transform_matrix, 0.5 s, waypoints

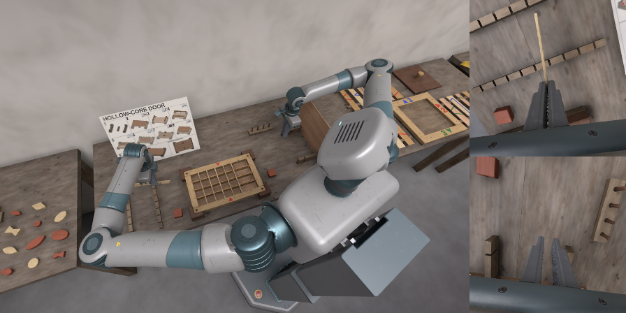R 463 -298 943, 0 0 -100, 97 -26 0, 14. L 591 389 924, 1 1 -100, 89 -46 0, 3. Base. Camera 15 349 1904, 42 -31 -85, -57 -82 2
right matrix: 0.258 0.966 0.001 0.463 0.966 -0.258 0.001 -0.298 0.001 0.001 -1.000 0.943; gripper: 0.014
left matrix: 0.464 0.886 0.008 0.591 0.886 -0.464 0.005 0.389 0.008 0.004 -1.000 0.924; gripper: 0.003
base: 0.000 0.000 0.000

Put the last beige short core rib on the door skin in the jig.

right matrix: 0.258 0.966 0.001 0.463 0.966 -0.258 0.001 -0.298 0.001 0.001 -1.000 0.942
left matrix: 0.892 0.451 0.001 0.497 0.451 -0.892 -0.002 0.210 0.000 0.003 -1.000 0.930; gripper: 0.000
